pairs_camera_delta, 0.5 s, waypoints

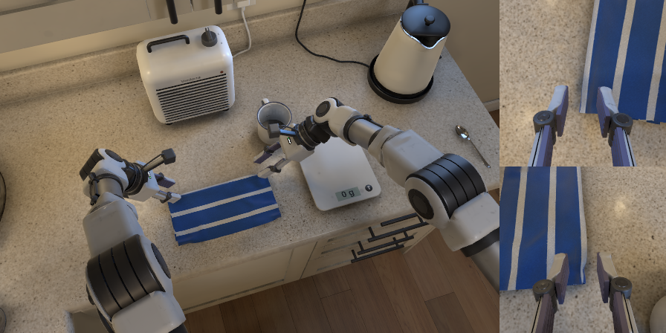R 32 -2 1051, -69 48 54, -26 -86 43, 30. L -189 57 1023, 44 23 87, 40 82 -41, 30. Camera 992, 0 -45 -89

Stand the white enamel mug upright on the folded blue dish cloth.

R: position x=+3 y=-3 z=-6 | L: position x=+2 y=-4 z=-5 rotation rx=+0.0 ry=+0.0 rz=+0.0
